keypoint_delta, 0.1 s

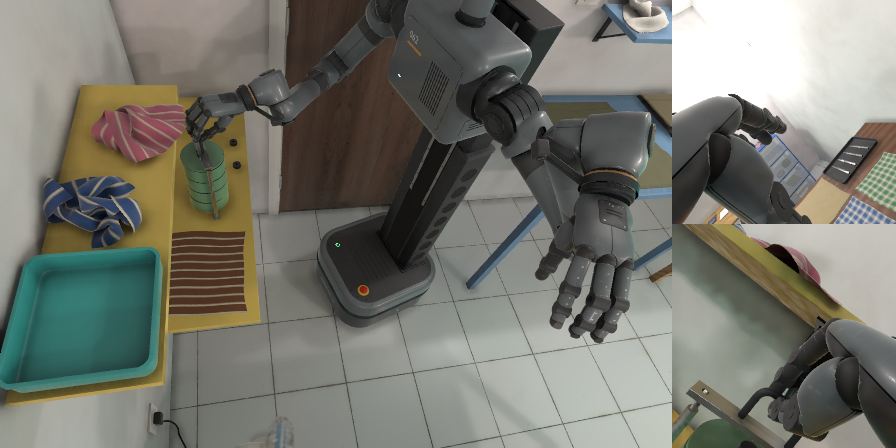R -235 760 748, -55 78 -30, -67 -63 -40, 2, tips 17 37 123, 24 55 125, 6 55 124, -13 55 121. L 348 447 222, -16 86 -48, 27 50 82, 96, tips 17 13 122, 29 -106 123, 6 -107 125, -18 -107 121. Base. Camera 1026, 11 82 56, 99 -14 0

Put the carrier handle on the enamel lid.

R500503500497497498503503501t504527488i499482492m500494497r500497499 L500500500 B500500500
